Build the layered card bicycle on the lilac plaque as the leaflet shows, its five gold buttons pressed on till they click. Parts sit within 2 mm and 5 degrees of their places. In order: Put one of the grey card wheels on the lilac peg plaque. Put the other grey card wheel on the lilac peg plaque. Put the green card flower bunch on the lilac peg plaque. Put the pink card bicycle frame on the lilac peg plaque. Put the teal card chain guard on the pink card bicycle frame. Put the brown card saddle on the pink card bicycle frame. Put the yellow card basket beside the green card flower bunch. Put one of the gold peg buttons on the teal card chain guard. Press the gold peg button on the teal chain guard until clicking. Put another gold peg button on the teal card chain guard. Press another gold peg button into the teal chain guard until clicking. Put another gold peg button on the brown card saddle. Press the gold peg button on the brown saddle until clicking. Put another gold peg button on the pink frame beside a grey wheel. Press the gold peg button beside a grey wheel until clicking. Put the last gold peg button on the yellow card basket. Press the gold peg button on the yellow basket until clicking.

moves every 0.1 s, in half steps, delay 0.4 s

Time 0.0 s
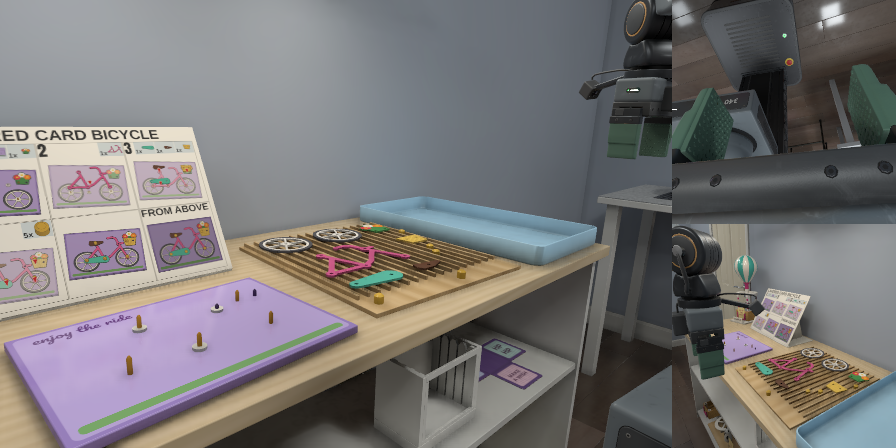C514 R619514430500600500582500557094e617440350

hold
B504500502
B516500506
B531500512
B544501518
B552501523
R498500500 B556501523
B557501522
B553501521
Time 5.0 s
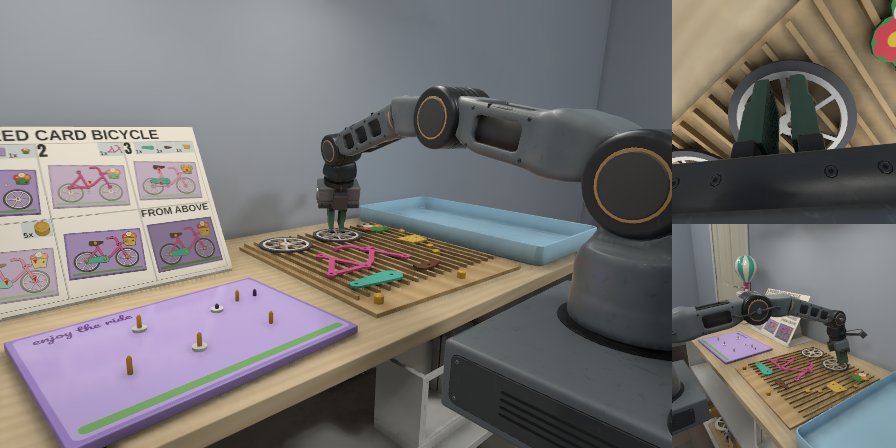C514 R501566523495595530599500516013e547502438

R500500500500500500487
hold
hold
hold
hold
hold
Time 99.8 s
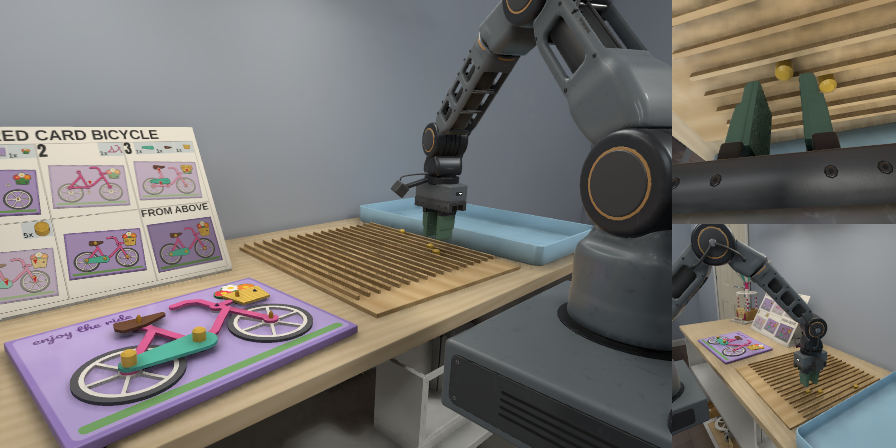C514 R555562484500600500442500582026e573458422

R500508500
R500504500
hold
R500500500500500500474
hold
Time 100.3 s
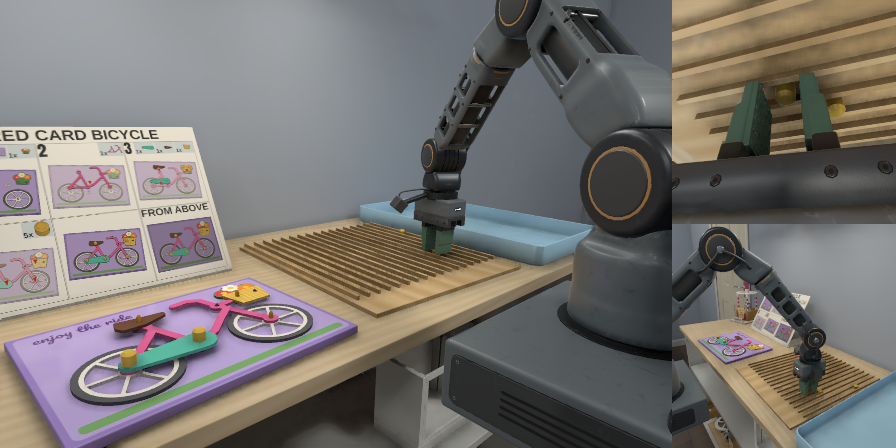C514 R555570484500600500442500582026e572462425

hold
hold
hold
hold
R500498500
R500488500
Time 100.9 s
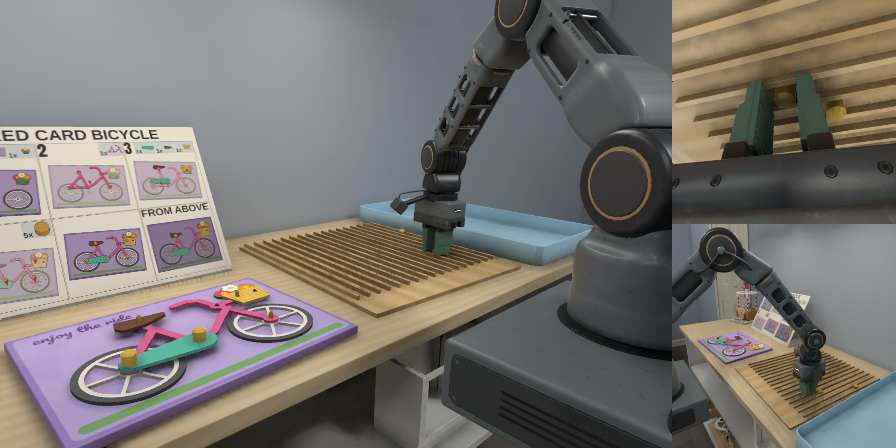C514 R555570484500600500442500582022e572462426

R500476500
R500458500
R500446500
R500462500
hold
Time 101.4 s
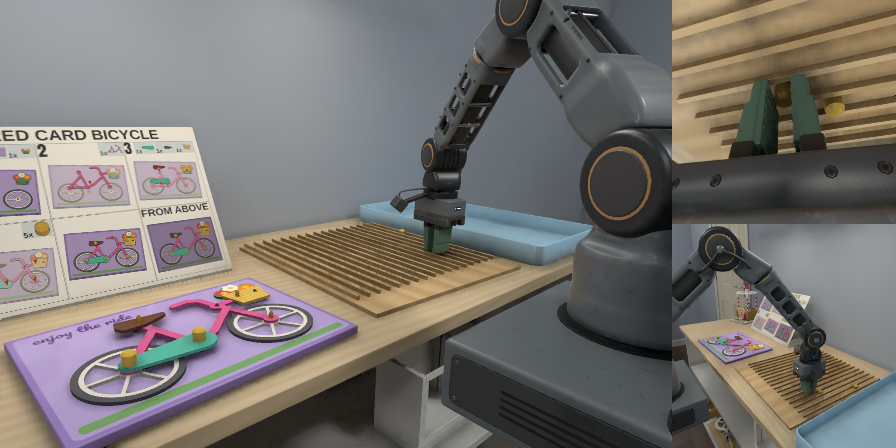C514 R555569484500600500442500582015e572461425

hold
hold
R475484479500498500500
R446472457
R427474440500498500500
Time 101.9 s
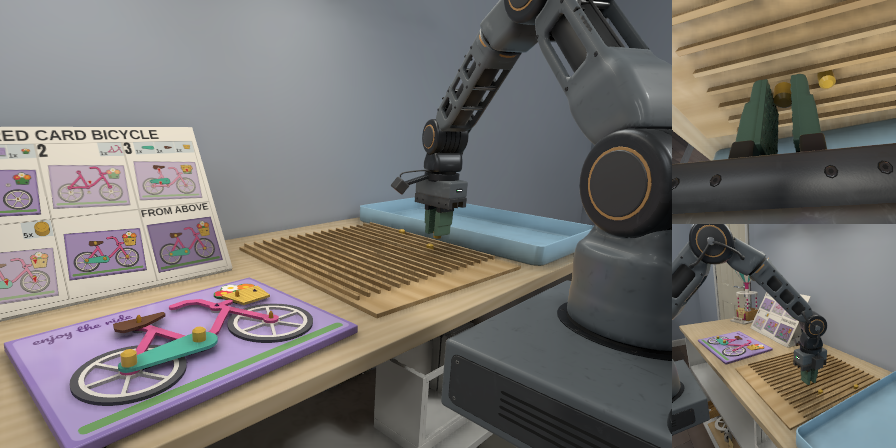C514 R555560484500600500442500582015e573457421

R421486434500496500500
R416494432500496500500
R412498428500496500500
R412500430498496500500
R414500430498496502500
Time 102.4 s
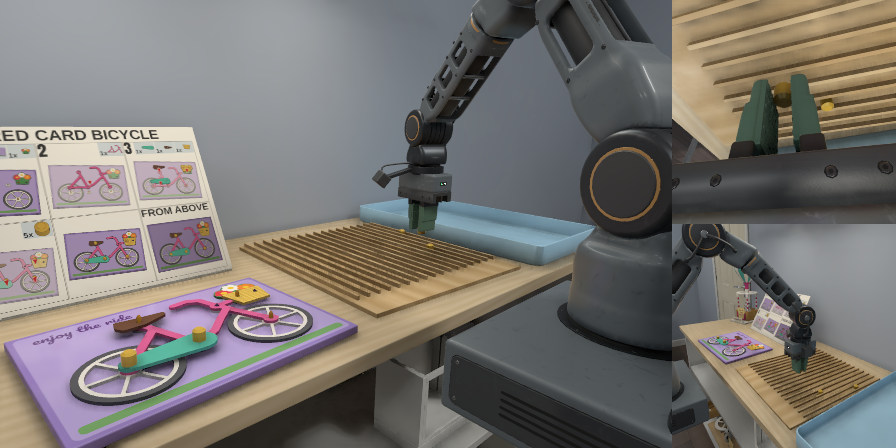C514 R543555474500600500441500581015e570454415

R414502430
R414502428500496502500
R414500430
R414500430498496500500
R412500430498496500500
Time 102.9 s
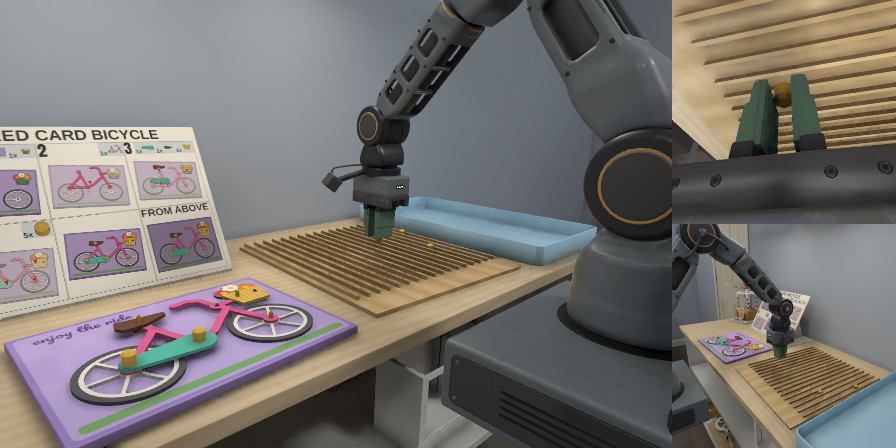C514 R519555455500600500438500578015e561451406

R412500430
R412500428500496502500
R414500430
R414502430498496500500
R414502430498496500500
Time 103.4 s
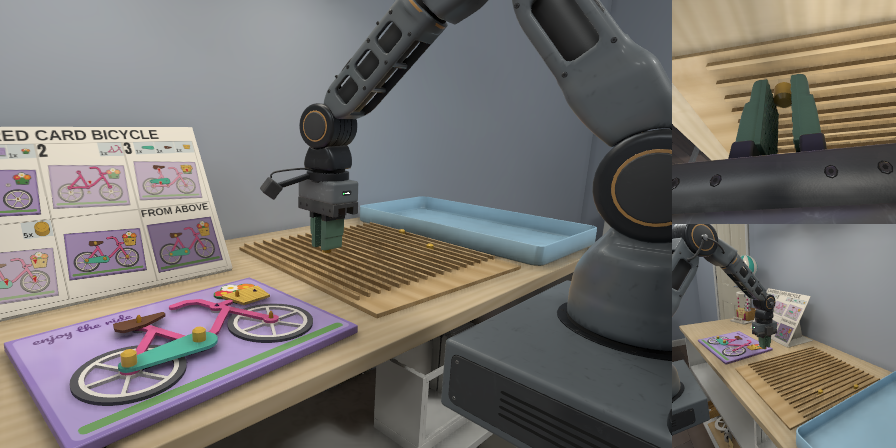C514 R496555435500600500435500576015e551453398

R412500430500496500500
R414500430500496502500
R414500430500496502500
R414500430
R414502430498496500500
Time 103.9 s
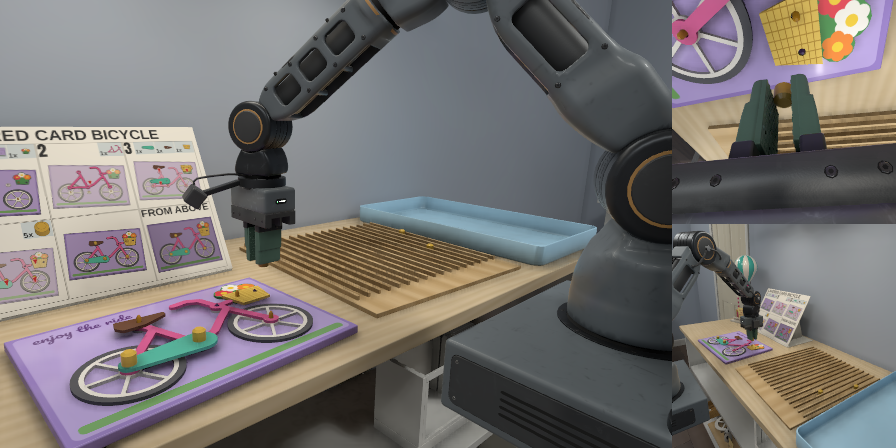C514 R472555416500600500432500574015e539459392

R416506432
R427510442500496502500
R442512453
R469508474
R490502493
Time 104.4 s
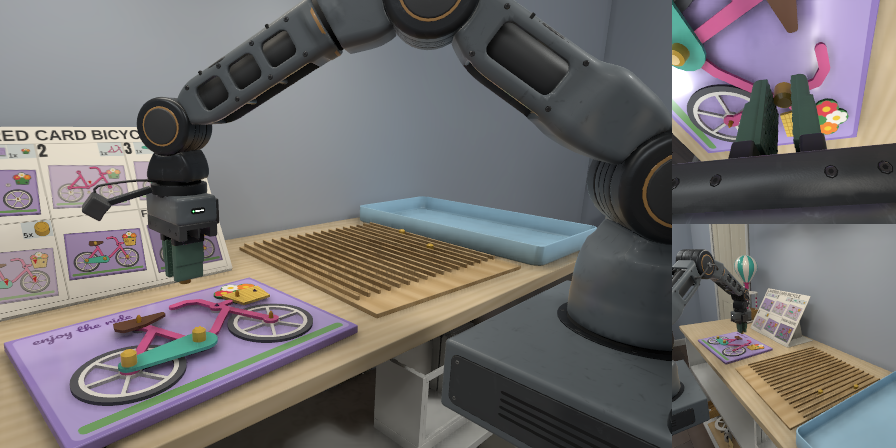C514 R451555398500600500430500572015e526470384

hold
hold
R502520502
R502534504
R500532502
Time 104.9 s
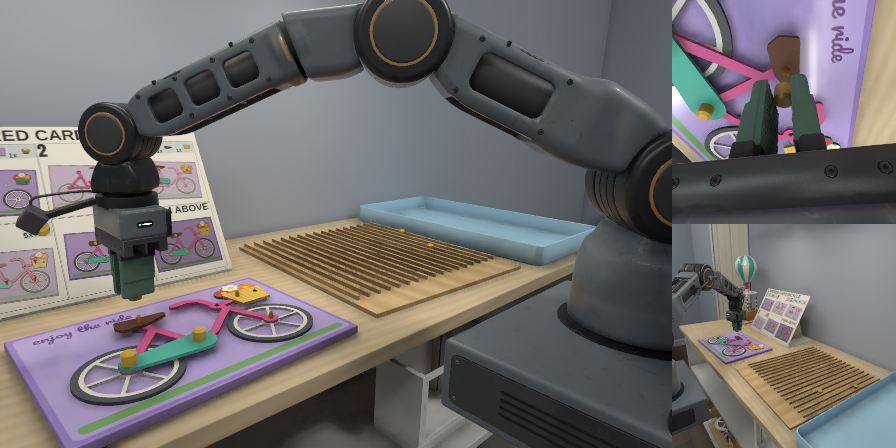C514 R438557388500600500429500570015e518481379

R500520500
R500512500
R500510502
R500510500
R500510500
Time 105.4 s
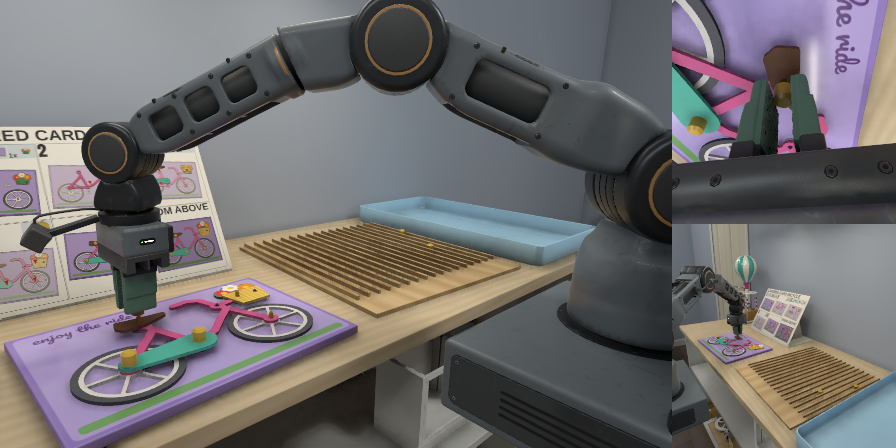C514 R438563388500600500429500570015e517484380

R500506500
hold
hold
R500504500500500500510
hold
hold
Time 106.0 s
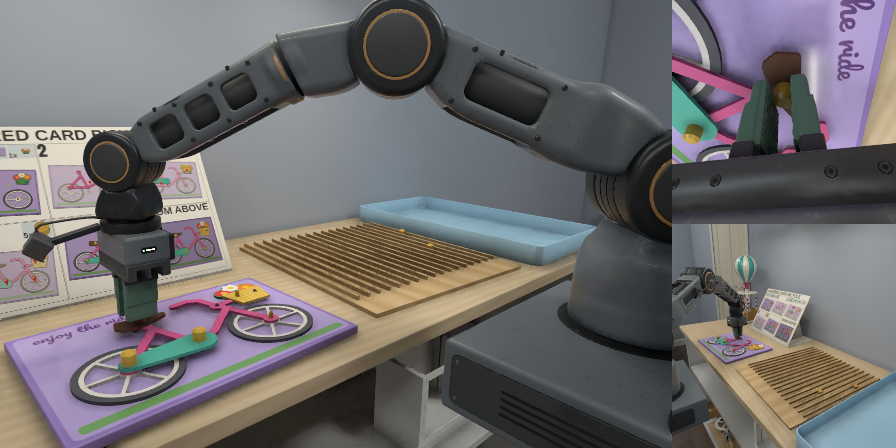C514 R438565388499600500429499570015e517485380

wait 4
R500504500
hold
hold
R496492496
R492480490
R492478490500500500475
R496488494
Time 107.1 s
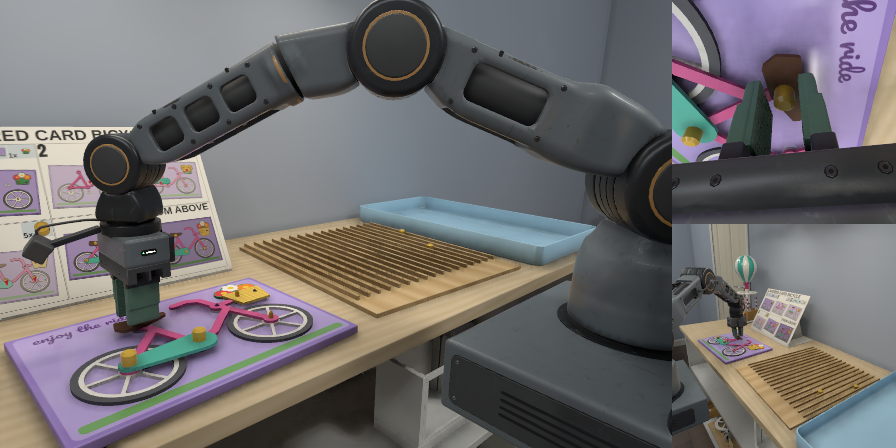C514 R438566388499600500429500570025e516485380

hold
hold
hold
hold
hold
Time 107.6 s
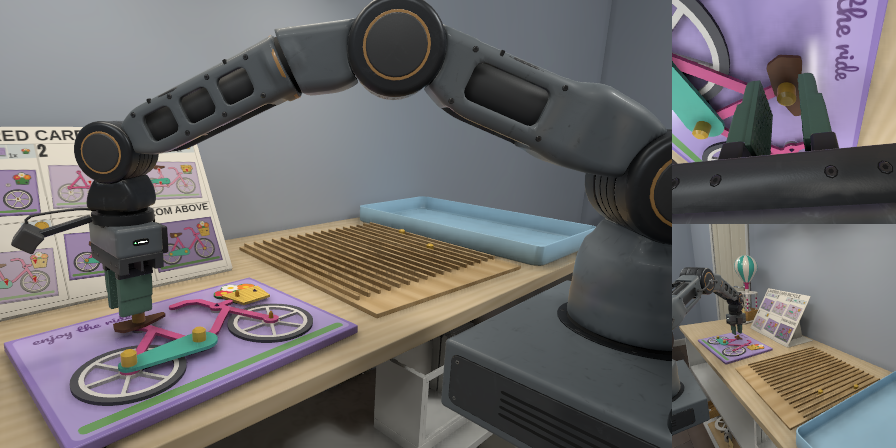C514 R437562387499600500429499570025e516485379

hold
R500504500
R500512500
R500518500
R500522500
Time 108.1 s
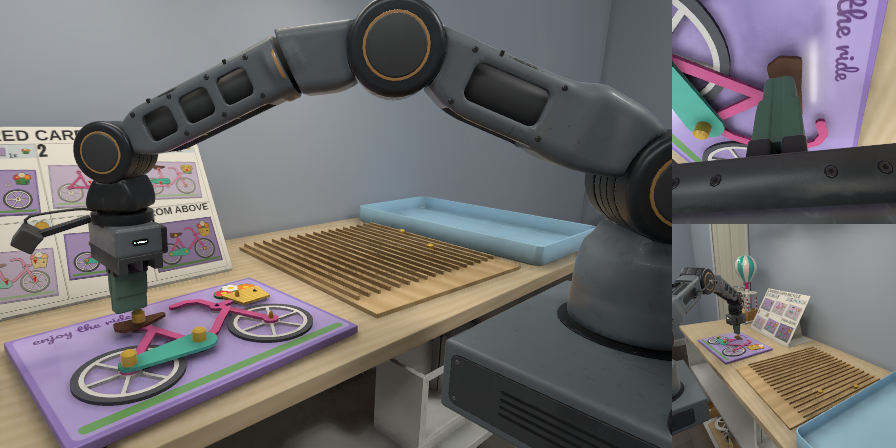C514 R437562386499600500429500570000e516485379

R500530500
R500536500
R500540500
hold
hold
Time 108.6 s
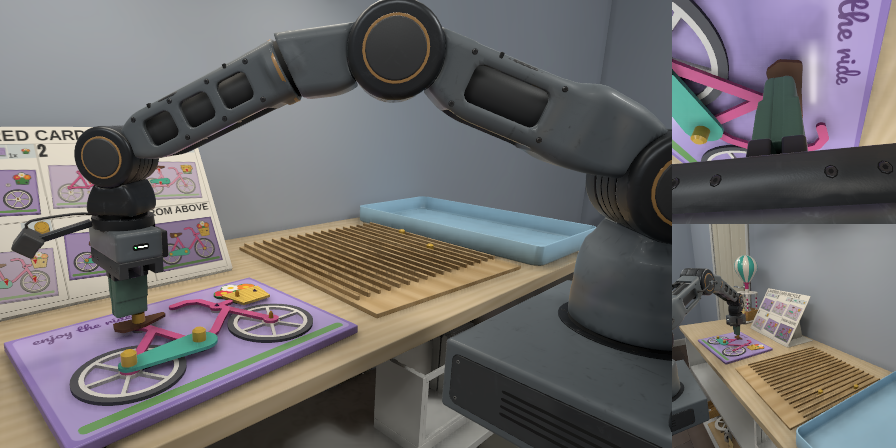C514 R437564386499600500429499570000e516486379

R506506506
R517476517498500498526
R544462542
R565462561
R574484568
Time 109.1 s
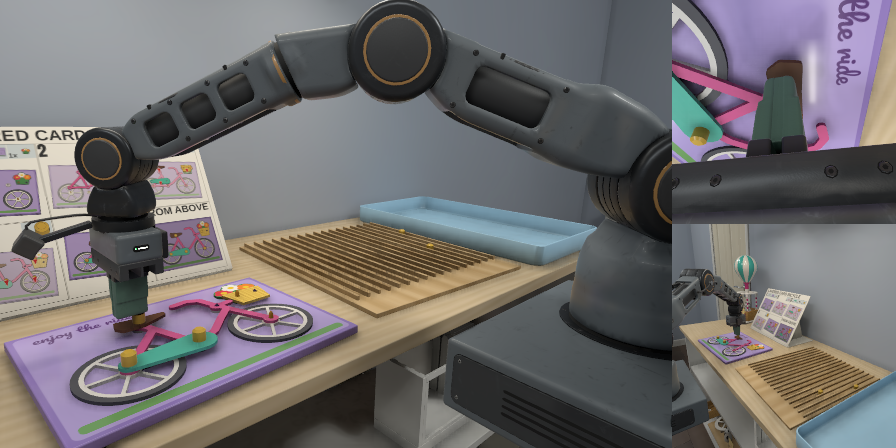C514 R437564386499600501429499570000e516486379

R576494570
R578498572
R578498572
R578500570
R578500570
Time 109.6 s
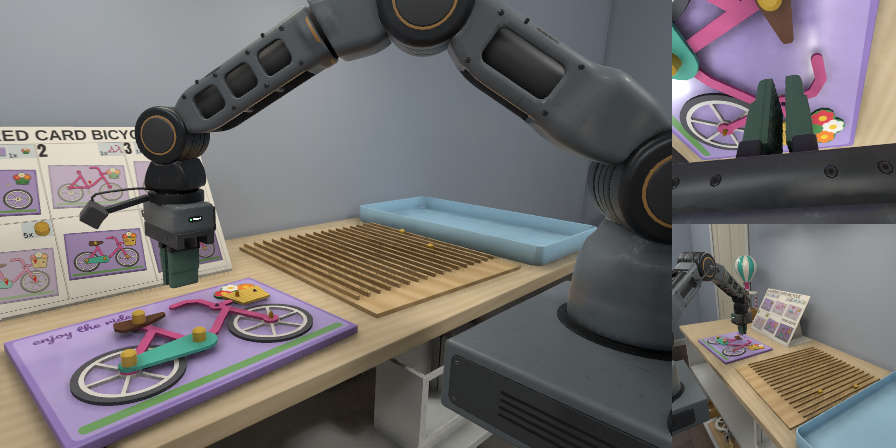C514 R451558400499600500429500570012e525472384

R576500570
R576500570
R576500570
R578500572
R576500572
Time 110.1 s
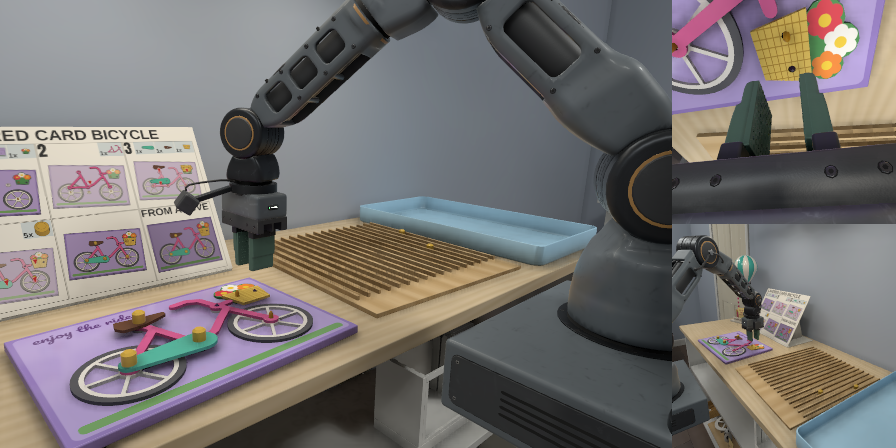C514 R473558420499600500429500570026e537461392

R578500572
R578500570
R576500570
R576500570
R578500570
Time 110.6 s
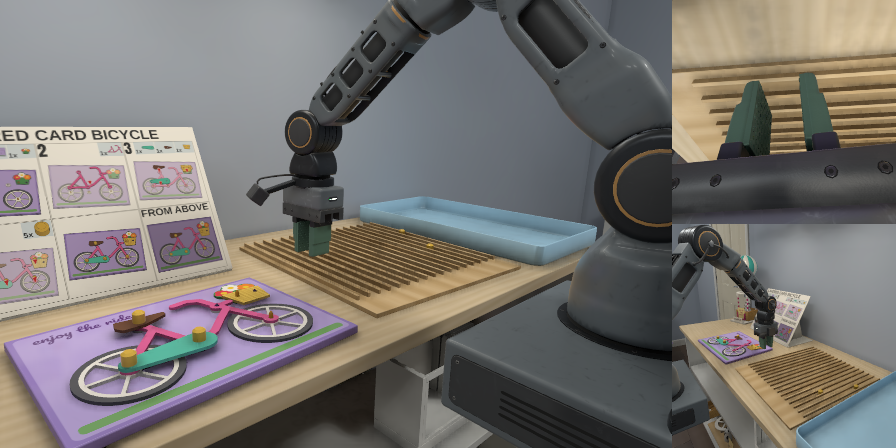C514 R494558440499600499429500570026e547456400

R578500570
R576500572
R576500570
R576500570
R578500570
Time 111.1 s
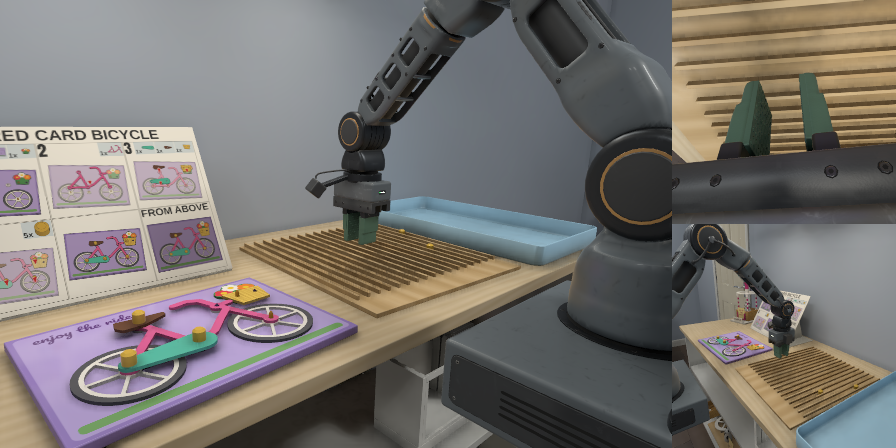C514 R515558459499600499429500570026e556455408

R578500572
R576506570
R574512568
R563518559
R550520546
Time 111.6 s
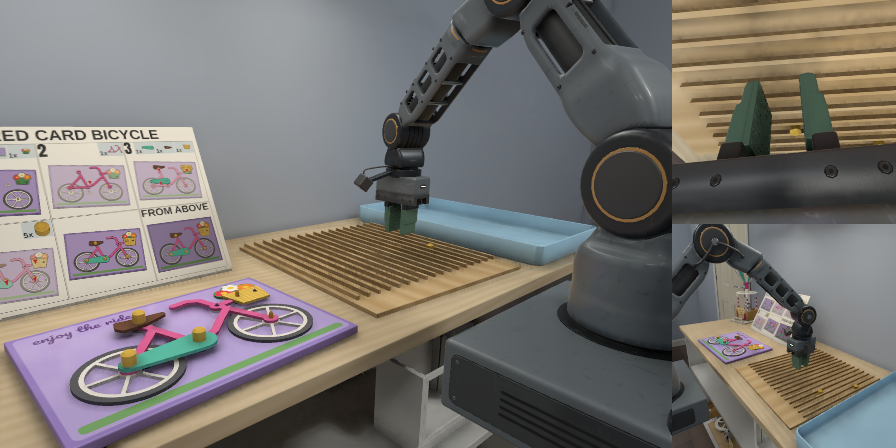C514 R537557479500600499429500570026e565457417

R527514525
hold
R500500500
R500500500502500500500
hold
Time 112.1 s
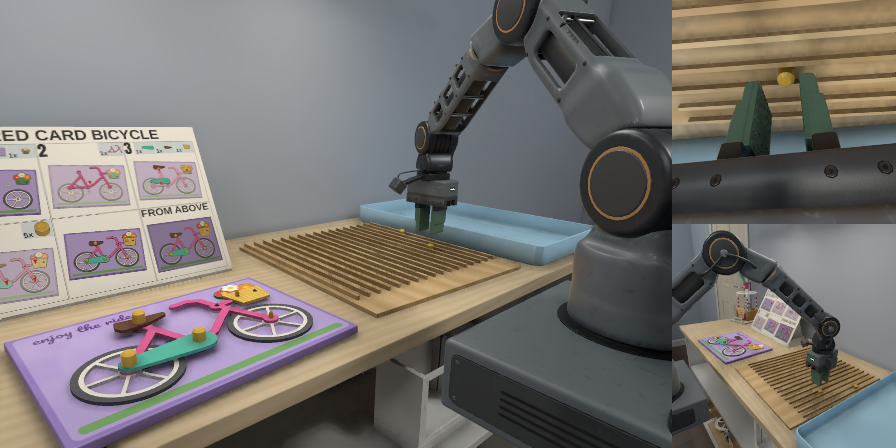C514 R554561494500600499429500570026e572463427

hold
R500520500
R502540500
R502538500
R500524500
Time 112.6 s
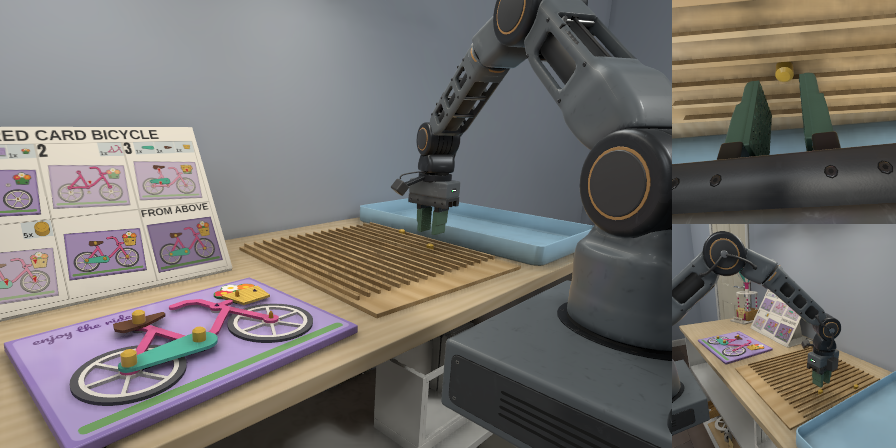C514 R554562495500600500429500570026e572464428

R500514500
R500508500
R500504500
hold
R500500500500500500474
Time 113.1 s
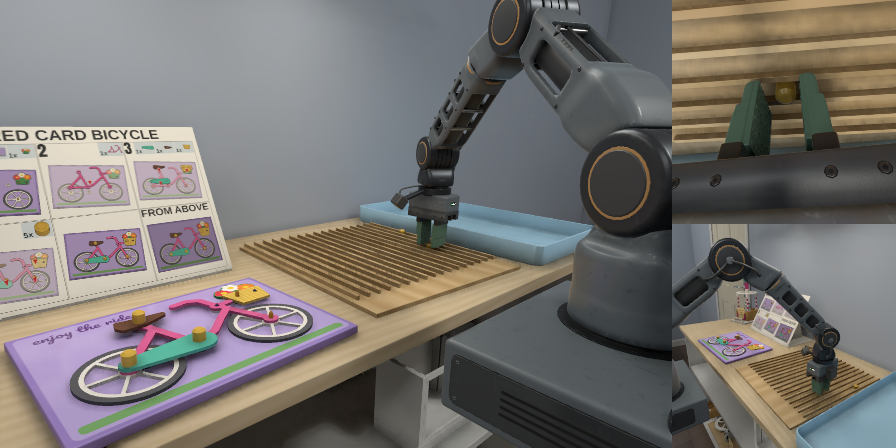C514 R554569495500600500429500570026e572467430

hold
hold
hold
hold
hold
R500498500
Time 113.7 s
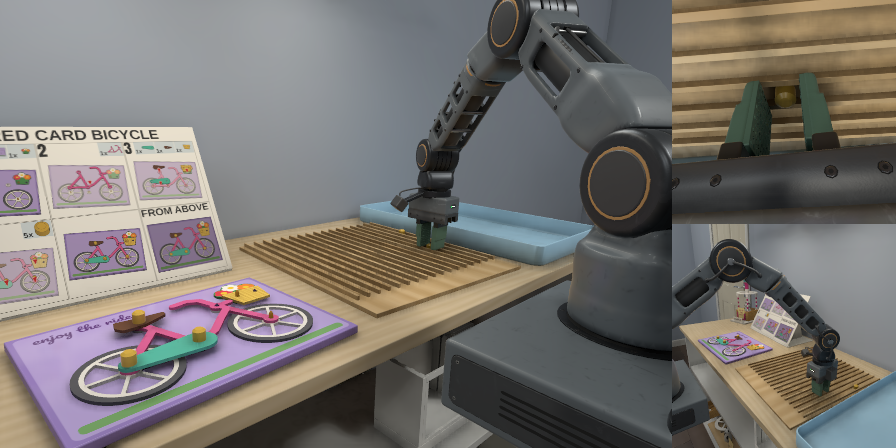C514 R554570495500600500429500570026e572468431

R500488500
R500476500
R500458500
R500446500
R500464500
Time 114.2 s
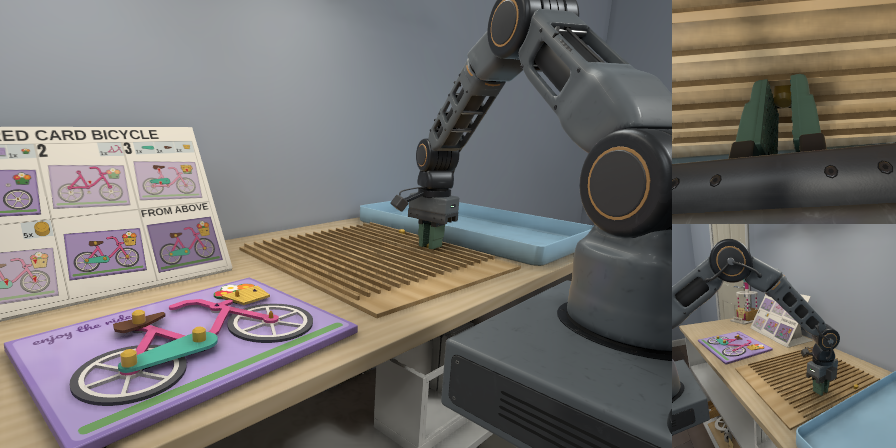C514 R554570495500600500429500570014e572468431

R500488500
hold
hold
R481486475
R459476446
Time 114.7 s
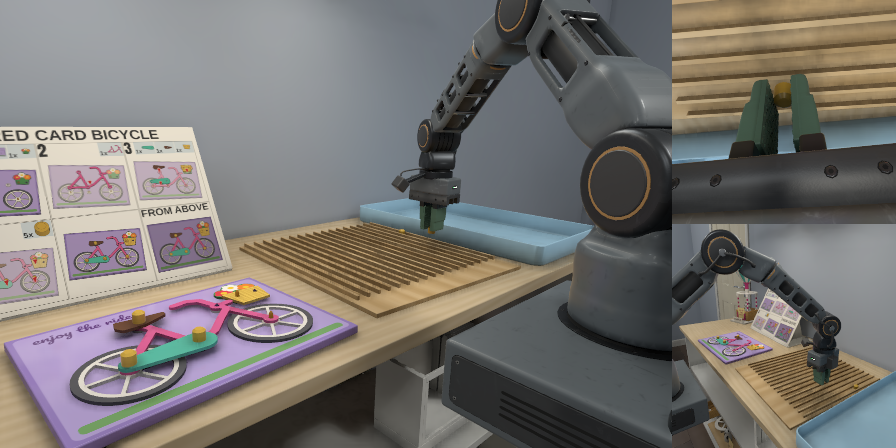C514 R554560495500600500429500570014e573463427

R444478427
R438488419
R434496415
R434498413
R436500413
